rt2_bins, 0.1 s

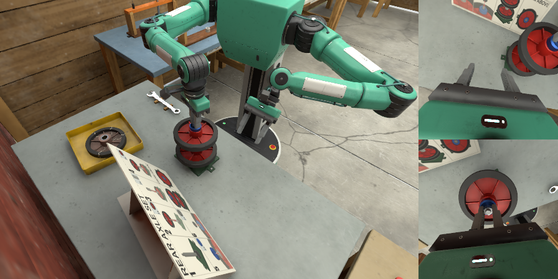R 641 101 197, 0 0 -100, -39 -92 0, 18. L 559 269 169, 61 -6 -79, -10 -100 0, 64. Base. Camera 1113 488 764, -56 -39 -73, -59 81 2

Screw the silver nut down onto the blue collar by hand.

0 128 128 128 128 128 128 255 128 128 128 128 128 128 108 128 128 128
